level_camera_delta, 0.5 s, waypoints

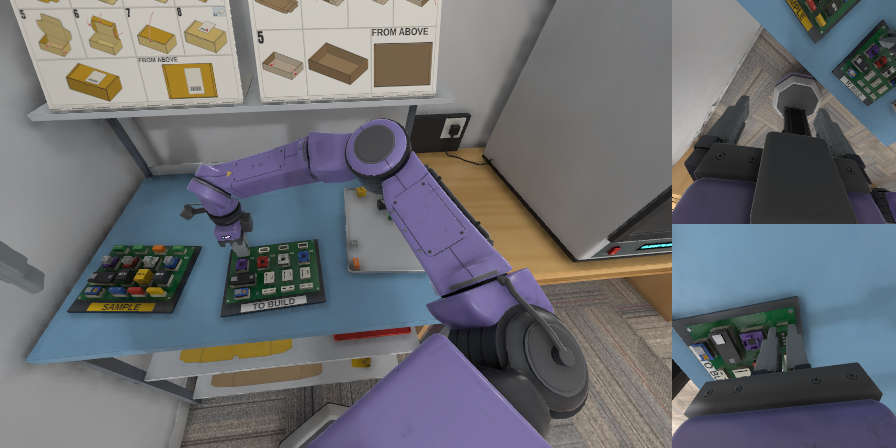R -244 533 395, 0 100 0, -15 0 99, 13. L -397 260 119, 0 100 0, 82 0 58, 94. Base. Head -35 48. Camera 569, 0 74 67, 100 0 0

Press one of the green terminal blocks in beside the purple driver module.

R499498500500500500515 L500500500 B500500500
